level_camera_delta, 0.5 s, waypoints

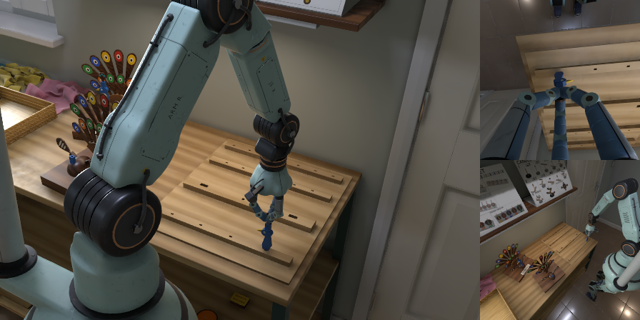R 92 786 934, -1 100 1, -45 -1 89, 0, tips 0 -6 145, 5 2 146, -9 6 146. Base. Camera 919, 2 56 83, 100 -3 0

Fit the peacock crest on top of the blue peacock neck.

R500500500500500500505t500496500i504502500m497502500 B500500500
